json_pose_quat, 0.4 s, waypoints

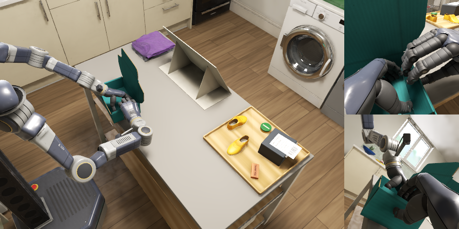R 494 -105 68, 11 74 -66, 10 65 75, 26, tips 15 25 124, 21 64 125, 4 66 124, -12 68 121, -28 65 109. L 509 -78 27, -3 -52 -85, -100 7 -1, 63, tips 14 -7 124, 20 -85 125, 4 -85 126, -12 -86 121, -27 -88 109. Base. Camera 142 -994 1111, 38 53 -76, 81 -59 0
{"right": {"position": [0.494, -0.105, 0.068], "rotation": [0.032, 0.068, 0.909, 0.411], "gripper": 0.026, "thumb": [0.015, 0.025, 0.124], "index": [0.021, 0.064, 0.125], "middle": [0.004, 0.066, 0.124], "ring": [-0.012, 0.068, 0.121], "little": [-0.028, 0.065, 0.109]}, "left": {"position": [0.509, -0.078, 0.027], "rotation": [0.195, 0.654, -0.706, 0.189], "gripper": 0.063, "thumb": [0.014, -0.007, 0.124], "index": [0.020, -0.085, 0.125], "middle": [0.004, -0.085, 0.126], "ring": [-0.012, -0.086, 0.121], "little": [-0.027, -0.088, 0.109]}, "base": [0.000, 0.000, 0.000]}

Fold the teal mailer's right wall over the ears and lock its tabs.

{"right": {"position": [0.494, -0.103, 0.069], "rotation": [0.034, 0.067, 0.889, 0.452], "gripper": 0.011, "thumb": [0.016, 0.034, 0.123], "middle": [0.004, 0.066, 0.125], "ring": [-0.012, 0.069, 0.121]}, "left": {"position": [0.506, -0.087, 0.022], "rotation": [0.202, 0.652, -0.706, 0.187], "gripper": 0.062, "thumb": [0.017, -0.007, 0.124], "index": [0.021, -0.085, 0.125], "middle": [0.004, -0.084, 0.125], "ring": [-0.012, -0.086, 0.122]}}
